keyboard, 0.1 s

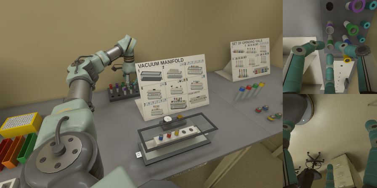R 509 177 -232, 0 100 0, 73 0 -69, 142, tips 0 -84 145, 73 42 146, -72 42 146. L -68 416 670, 0 100 0, -74 0 67, 25, tips 0 21 146, 18 -10 147, -18 -10 146. Base. Head 51 36. Camera 511, 0 59 80, 100 0 0

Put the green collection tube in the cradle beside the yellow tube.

L> f3
